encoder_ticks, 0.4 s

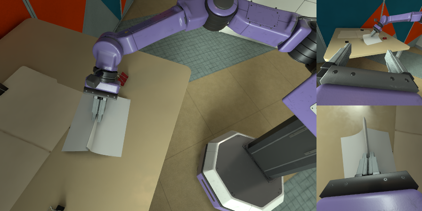R joints 99 48 60 52 130 60 -96, 703 -374 59, 45 48 -75, 84 -51 18, 6. L joints 133 62 30 121 65 -33 39, 512 110 189, 42 -90 -7, -90 -42 -10, 94. Torso joints 587. Camera 699 -75 581, -31 -42 -85, -89 45 10
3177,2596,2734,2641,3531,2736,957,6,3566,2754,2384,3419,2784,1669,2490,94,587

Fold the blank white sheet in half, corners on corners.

3259,2660,2736,2765,3446,2522,1004,5,3566,2754,2385,3420,2785,1670,2489,94,587
